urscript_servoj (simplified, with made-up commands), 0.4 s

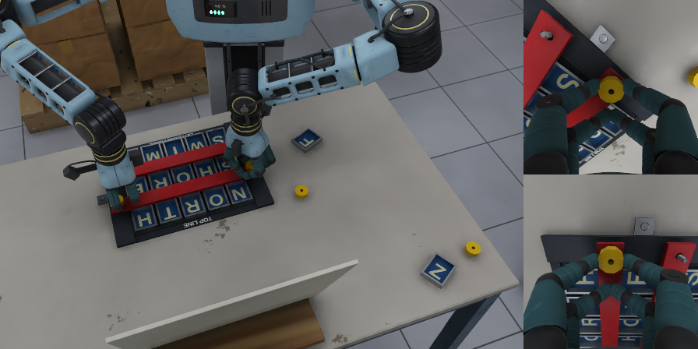R joints 90 60 -105 112 -96 76 34, 432 -241 40, 0 0 -100, -95 -33 0, 20, tips 19 -18 130, 19 19 130, -19 5 126, -19 -5 126. L joints 96 18 -110 110 89 -71 -30, 359 13 40, -1 1 -100, 51 86 0, 19, tips 19 18 130, 19 -17 130, -19 -5 126, -19 5 126. Torso joints 706. Base. Camera 1066 31 900, -63 1 -78, 2 100 0
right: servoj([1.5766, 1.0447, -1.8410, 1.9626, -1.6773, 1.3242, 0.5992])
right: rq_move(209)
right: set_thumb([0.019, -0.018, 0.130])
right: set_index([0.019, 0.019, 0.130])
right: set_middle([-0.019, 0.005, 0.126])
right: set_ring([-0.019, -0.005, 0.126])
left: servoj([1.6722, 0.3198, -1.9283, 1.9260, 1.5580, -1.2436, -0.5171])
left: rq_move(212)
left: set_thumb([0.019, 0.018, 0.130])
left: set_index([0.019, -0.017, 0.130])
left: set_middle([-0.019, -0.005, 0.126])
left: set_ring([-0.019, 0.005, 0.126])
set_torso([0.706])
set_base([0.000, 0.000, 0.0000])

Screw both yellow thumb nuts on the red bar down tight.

right: servoj([1.5654, 1.0143, -1.8195, 1.8824, -1.6565, 1.3308, 1.6606])
right: rq_move(244)
right: set_thumb([0.019, 0.013, 0.113])
right: set_index([0.019, -0.023, 0.101])
right: set_middle([-0.019, -0.023, 0.104])
right: set_ring([-0.019, 0.024, 0.104])
left: servoj([1.6811, 0.2834, -1.9293, 1.9446, 1.5506, -1.2303, -1.5748])
left: rq_move(247)
left: set_thumb([0.018, -0.011, 0.114])
left: set_index([0.019, 0.025, 0.100])
left: set_middle([-0.019, 0.023, 0.105])
left: set_ring([-0.019, -0.022, 0.105])
set_base([0.000, 0.000, -0.0004])
